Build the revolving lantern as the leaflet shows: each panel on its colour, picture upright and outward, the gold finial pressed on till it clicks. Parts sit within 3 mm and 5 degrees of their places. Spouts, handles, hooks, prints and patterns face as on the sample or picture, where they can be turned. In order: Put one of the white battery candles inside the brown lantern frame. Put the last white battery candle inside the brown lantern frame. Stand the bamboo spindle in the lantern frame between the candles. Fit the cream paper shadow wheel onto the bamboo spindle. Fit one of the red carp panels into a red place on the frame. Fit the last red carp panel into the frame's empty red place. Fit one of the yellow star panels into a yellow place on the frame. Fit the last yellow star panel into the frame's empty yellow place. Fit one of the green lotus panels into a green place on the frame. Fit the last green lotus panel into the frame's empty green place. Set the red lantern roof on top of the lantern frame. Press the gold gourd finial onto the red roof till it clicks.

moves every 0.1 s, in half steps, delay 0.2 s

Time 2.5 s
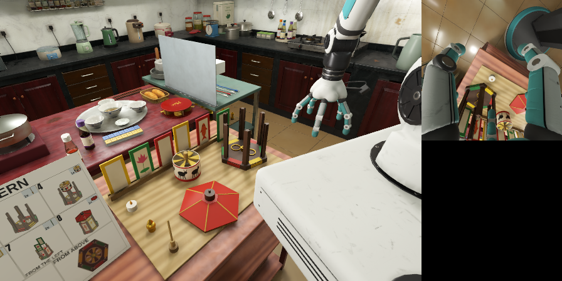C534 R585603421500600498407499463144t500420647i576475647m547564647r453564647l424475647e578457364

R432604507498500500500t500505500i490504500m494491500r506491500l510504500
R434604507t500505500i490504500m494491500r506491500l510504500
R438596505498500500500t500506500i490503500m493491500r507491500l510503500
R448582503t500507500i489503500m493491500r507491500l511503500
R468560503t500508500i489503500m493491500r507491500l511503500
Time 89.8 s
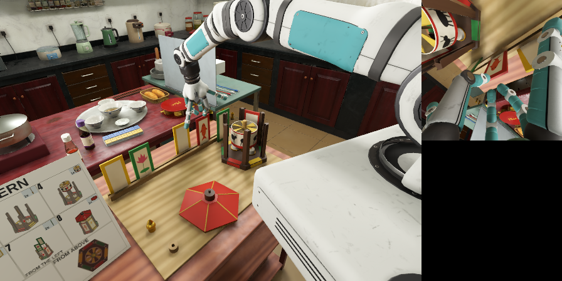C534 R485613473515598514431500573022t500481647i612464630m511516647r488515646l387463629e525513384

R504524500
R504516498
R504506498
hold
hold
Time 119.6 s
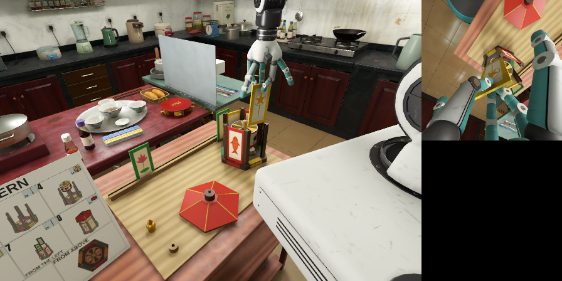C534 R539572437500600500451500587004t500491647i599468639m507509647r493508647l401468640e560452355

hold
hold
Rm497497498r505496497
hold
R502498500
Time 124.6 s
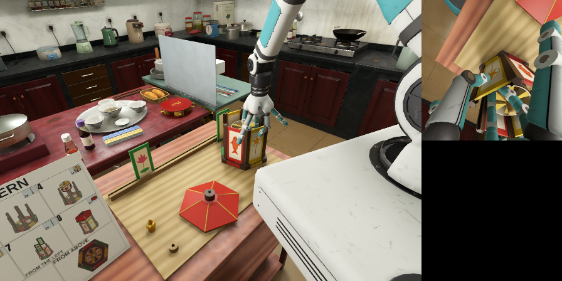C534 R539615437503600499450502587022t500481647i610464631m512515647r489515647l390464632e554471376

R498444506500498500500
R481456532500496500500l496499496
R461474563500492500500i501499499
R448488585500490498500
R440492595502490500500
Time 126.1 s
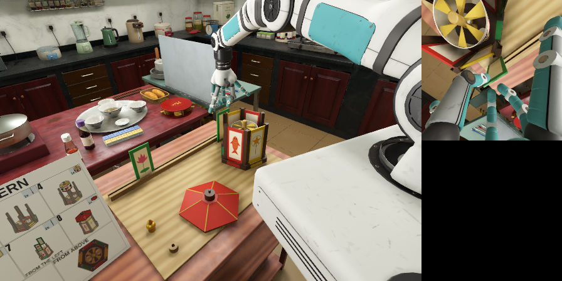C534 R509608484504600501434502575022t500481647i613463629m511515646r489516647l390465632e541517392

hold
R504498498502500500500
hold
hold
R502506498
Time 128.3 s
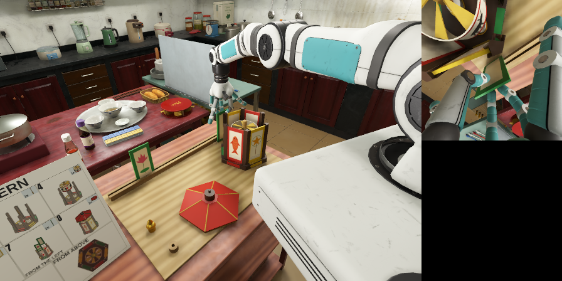C534 R508620486504600502432501573022t500481647i613463629m511515646r489516647l390465632e541529393

R502498498t500502500m499500500r501499500l497499497
R502500498t500506500m497497500r503496500
Rm497496500r503495500
R504502496t500506499m497496500r503495499
Rt500506500m497496500r504495500
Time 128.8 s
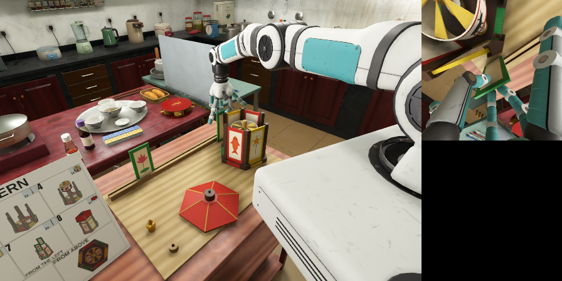C534 R508621486504600501432502573016t500485647i613463629m510514647r491513647l390465631e541530393

R504500496t500506500m497496500r503495500
Rt500505500m497496500r503496500
Rm497495500
Rt500501499m496494500r501499499
Rt500504498m498497498r503496498l498499498
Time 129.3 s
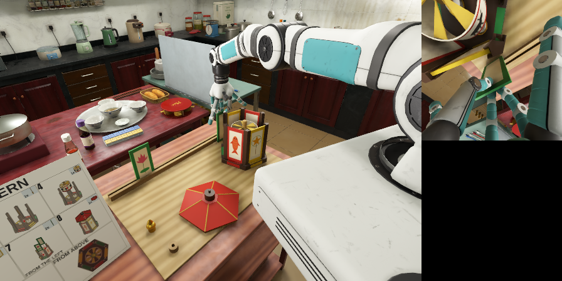C534 R508621486504600501432501573006t500491648i613463629m507509648r493509648l389464631e541530393

R502496496t500507496i497501503m497496496r504495496l501500500
R502482496i495502504m497497496l502500502
R502462496t500506497i494502505r504495497l503501503
R504440496502498502500i496502504l502500502
R504424496500494502500i494502505
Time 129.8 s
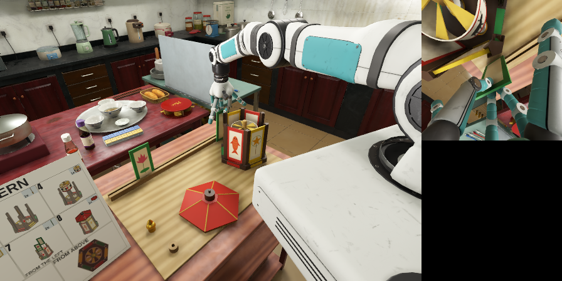C534 R508617486504600502432501573004t500492647i608465633m507509648r494508647l392465634e541526393

R504404496500482500500
R502390496500472500500i497501502
R502380496500468500500i499500501l501501501
R504380496498466500500i499500500
R504380494498464500500
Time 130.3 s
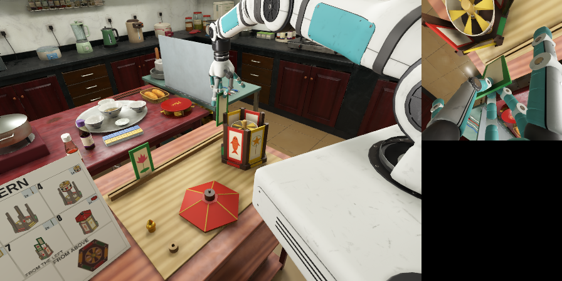C534 R508592486503600503420500560004t500491647i603466637m507509648r494508648l394465635e542505390

R504384490500464500500i500500499r503495497
R503408466500466500500i498501502
R503432442500466500500
R502454426500466500500
R504478414500470500500i500500499m497496497
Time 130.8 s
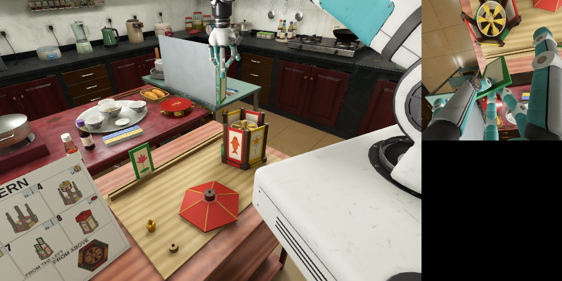C534 R508565479502600503405501530004t500491647i602467638m507509648r493508648l395466636e544485383

R504500408500472500500i503499498
R502520416498474500500
R503534428498478500500i499500500
R503540454500486500500i501500499
R504532480500494500500
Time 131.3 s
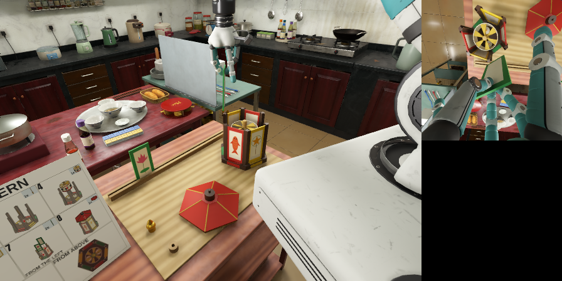C534 R509567457501600504400501505004t500491647i603466637m507509647r493508648l395466636e546465368

R504518494i498500501m498497498r503494497
R504506498
hold
hold
hold
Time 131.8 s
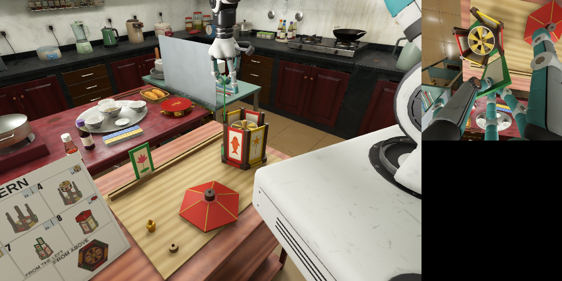C534 R509572455501600504400501502004t500491647i600467639m507509647r493508648l395466636e546465368

hold
R504498500
R504498502
hold
hold
hold
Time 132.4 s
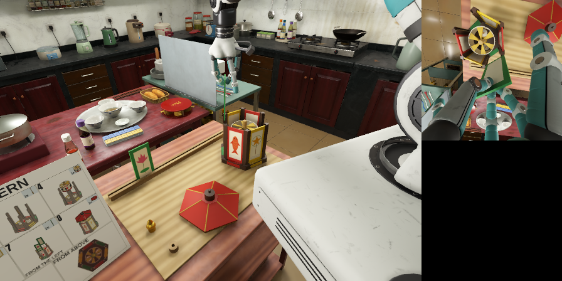C534 R509572455501600504400501502004t500491647i600467639m507509647r493508648l395466636e546465368

R502504496504496500500
R502508496508492500500
R502510498508494500500
R504512500506496500500
R504512500i500501500r504494496
R504510498
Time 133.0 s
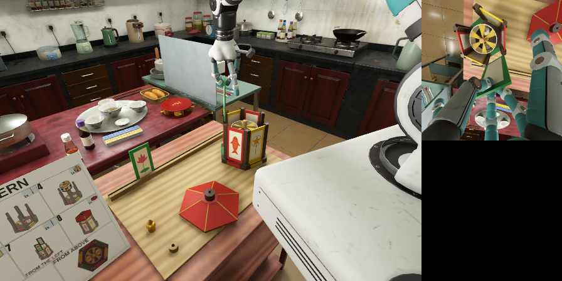C534 R509574455501600508400501498004t500491647i600467639m507509647r493508648l395466636e546464367

R504510498
R504510498
hold
hold
hold
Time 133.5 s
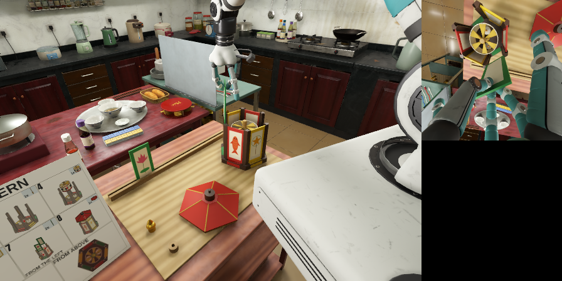C534 R509577455501600509400501498004t500491647i600468639m507509647r494508648l395466636e545465368

R502510498
R502524500
R502532500
R502536498
R504548498
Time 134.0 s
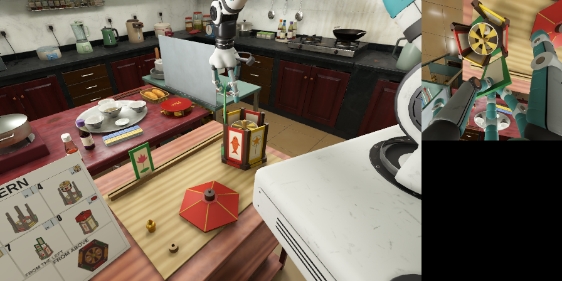C534 R509581455501600509400501498004t500491647i600468639m507509647r494508648l395466636e545467369

R504562498
R502574498
R502578498
R502578500
R504572500
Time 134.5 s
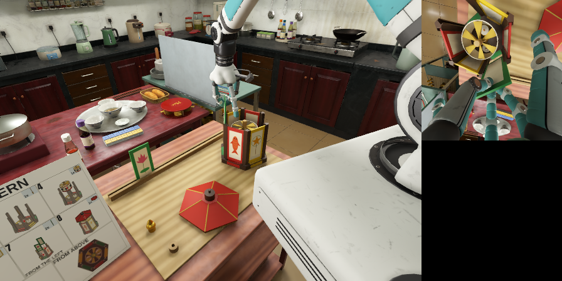C534 R509597455501600509400501498004t500491647i600468639m507509647r494508648l395466636e542475375

R504558498
R502542498
R502528498
R504518498
R504506500
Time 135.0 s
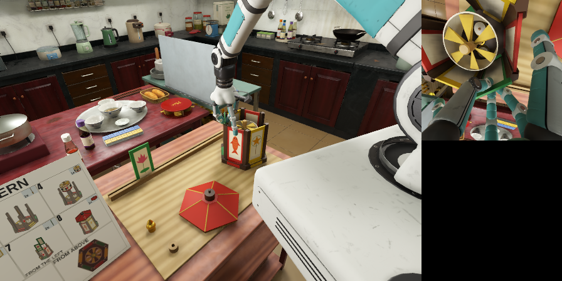C534 R509614455501600509400501498004t500491647i600468639m507509647r494508648l395466636e540483380

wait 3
R502500498t500503498m499498499r502497498
Rt500499500m500499500r500499500
Rm500501500r500501500
R504498498m501501500r500501500
R504496498t500499500m501501500r499501500
Rm501501500r499501500
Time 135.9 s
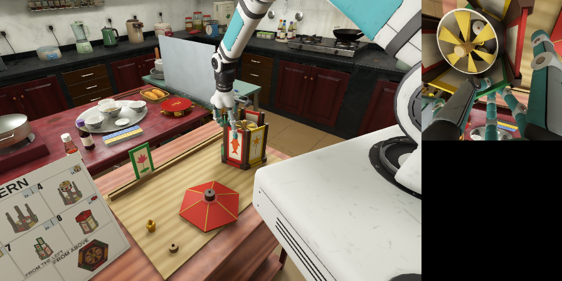C534 R509616455501600509400501498007t500490648i600468639m508510648r493509648l395466636e540484381

Rt500495499i501500499m503504499r497504499
Rt500492499i507498495m504506499r496506498l496499497
Rt500492499i509497493r496506499l494498495
Ri510496492m502503500r498504500
R502494500l496498496
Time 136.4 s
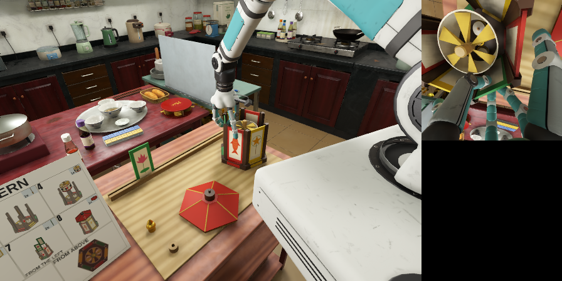C534 R509615455501600509400501498019t500483647i605467636m511515647r490514646l392465634e540484380

R502478500i505498496l497499497
R500458498
R486444490500506500500l497499497
R466442483500512500500
R431464467498520502500
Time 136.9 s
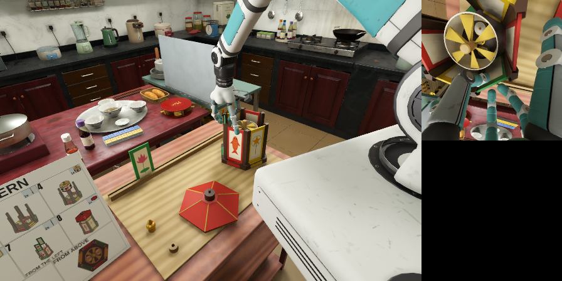C534 R508608454501600509400501499023t500481646i612463629m512516647r489516647l390464632e540480378

R401492454496530504500l497499497
R385506448496534504500
R383506448496536502500
R385504446496536502500
R387504446496536504500
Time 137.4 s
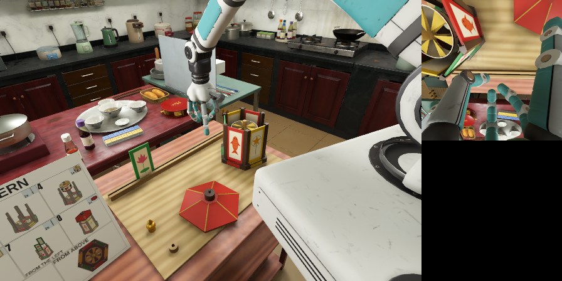C534 R482605443501600506403500526023t500481646i612463630m512516647r489516647l389464631e528481372

R387504446496536504500
R387504448496534504500
R385506448496534504500
R387506448496536502500
R397504452496532502500
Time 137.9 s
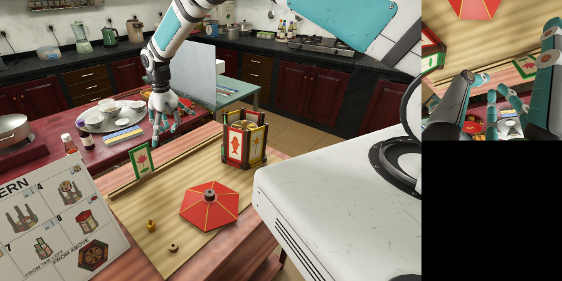C534 R450607429501600503417499556023t500481646i612463630m512516647r489516647l389464631e513492366

R413504460498526502500
R445512473498518502500
R474520485498510502500
R494514496
R500502498
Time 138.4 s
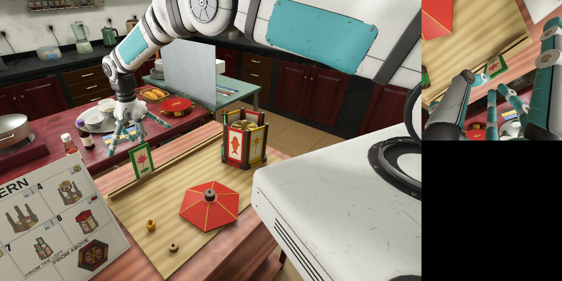C534 R430610420501600500431501573023t500481646i612463630m512516647r489516647l389464631e504506363

hold
hold
R504510498
R504522500
R504530500
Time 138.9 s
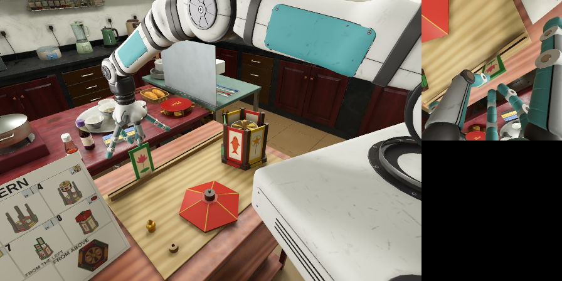C534 R429612420500600500431500573023t500481646i612463630m512516647r489516647l389464631e503507363

R504530500
R502526500
R504522498
R504510498
hold
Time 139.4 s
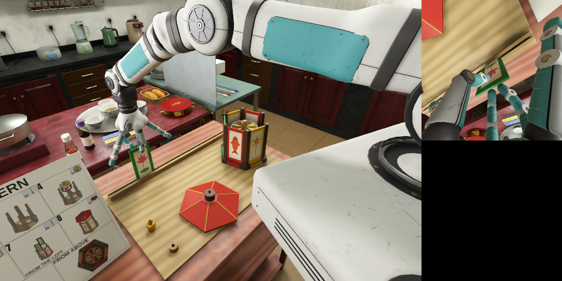C534 R429620420500600500431500573023t500481646i612463630m512516647r489516647l389464631e502513363

hold
Rt500501500m499499500r501498500l498499498
R502500500t500505500m497496500r503495500
hold
R504500498500498500500t500505500m497496500r503495500
R504500498t500505500m497496499r504495499
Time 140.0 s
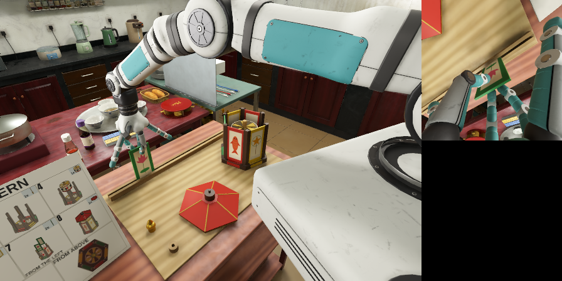C534 R429621420500600500431500573016t500484647i612463630m510513647r491513647l388463630e502514364

Rt500505500m497496499r504495499
Rt500505500m497496500r504495499
Rt500505500m497496500r504495501
Rt500500499m496496500r501500500
Rm496495501
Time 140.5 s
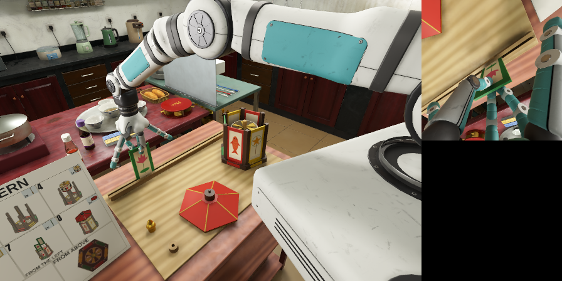C534 R429621420500600500431500572005t500490647i612463630m508509647r494508648l388463630e502514364

R504496498t500505497i499500501m497497497r504495496l501500500
R502480498i495502504m497497496l503501503
R502458498i494502505l504502504
R504440498i494502505l503501503
R506426498500498500500i494502505l503501502
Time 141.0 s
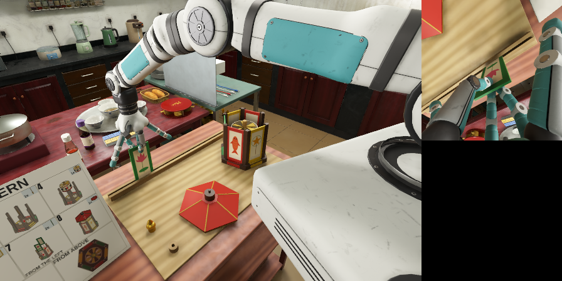C534 R429617420500600500431500572004t500490647i608465633m507508647r494508648l391464633e503511363

R506408500500492500500i494502505l503501502
R508390500500486500500i495502504
R510378502500484500500i497501502l504501503
R514374502500484500500i499500500r504495496l505502504
R528380505500482500500
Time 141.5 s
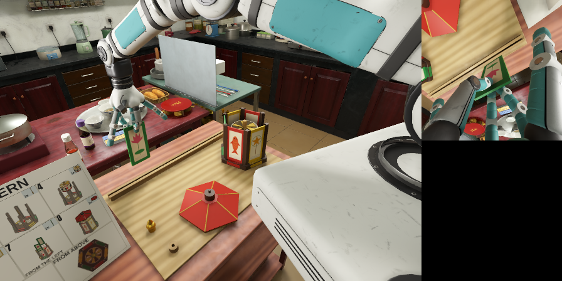C534 R430592420500600500425500566004t500490647i601467639m507508647r494508648l395466636e507494361

R546390511500480500500i499500501l503501502
R578422520500480500500
R607458528500480498500
R621484531500480498500i499500500l501500500
R623494533500482500500i501500499
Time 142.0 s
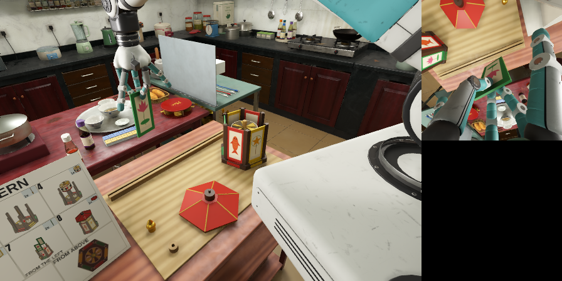C534 R446568425500600501414500551004t500490647i600467639m507508647r494508648l400468639e519475358

R623498533500484500500
R623498533500484498500i500501500
R623498531500482498500
R623498533500482500500
R625496533500484500500
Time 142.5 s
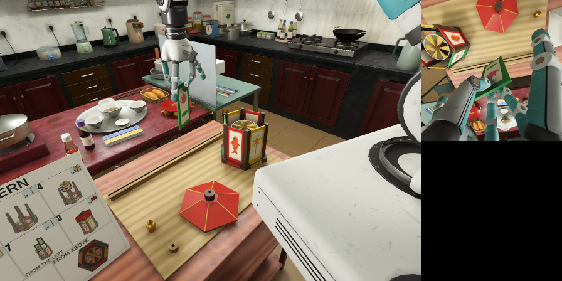C534 R479568434500600500407500536004t500490647i600468639m507508647r494508648l401468639e535463359

R625496533500484498500
R623498533500482498500
R623498533500482498500
R623498531500484500500
R623498531500484500500
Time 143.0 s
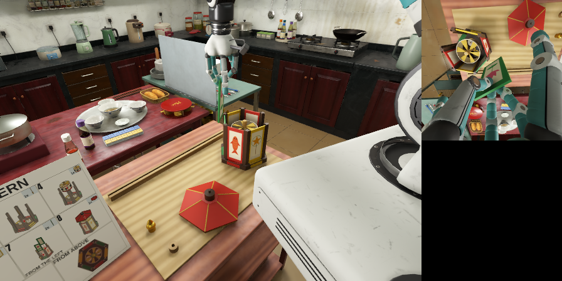C534 R512568444500600500402500520004t500490647i600468640m507508647r494508648l401468639e549458361

R623498533502482498500
R619498534502482498500
R605498528500486500500
R584502522500490500500
R548514513500494498500
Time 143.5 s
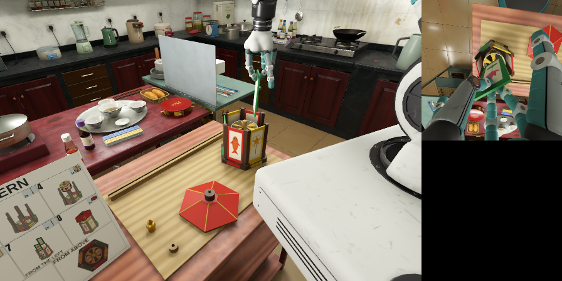C534 R543568453499600500400499505004t500491647i600468640m507508647r494508648l401468639e561457364

R516524502
R502520498
hold
hold
hold
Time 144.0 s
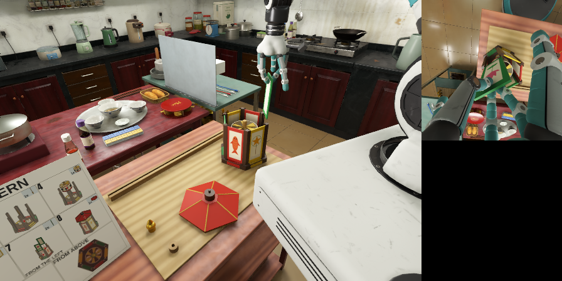C534 R549572455500600500400500502004t500490647i600468640m507508647r494508648l401468639e563459366

hold
R500498498
R498498498
hold
hold
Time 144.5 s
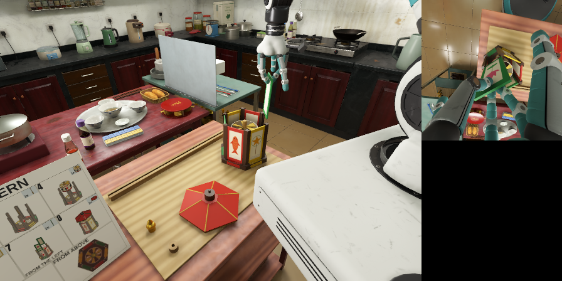C534 R549572454500600500400500502004t500490647i600468640m507508647r494508648l401468639e563459366

hold
R500506498502498498500
R498514498504498496500
R498516498504498496500
R500512498
R502512498
